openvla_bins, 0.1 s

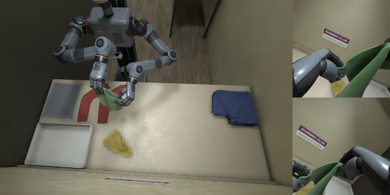R -235 -46 809, -8 77 63, -23 60 -76, 0, tips 17 47 119, 25 59 124, 6 58 124, -13 53 121. L -165 25 908, -75 58 31, -45 -79 41, 0, tips 17 -41 122, 24 -58 124, 6 -58 124, -13 -56 121. Base. Camera 1196, -4 -39 -92

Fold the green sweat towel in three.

128 128 128 128 128 128 0 128 128 128 128 128 128 128 128 128 128 128 128 128 128 128 128 128 128 18 128 128 128 128 128 128 128 129 128 128 129 128 128 128 128
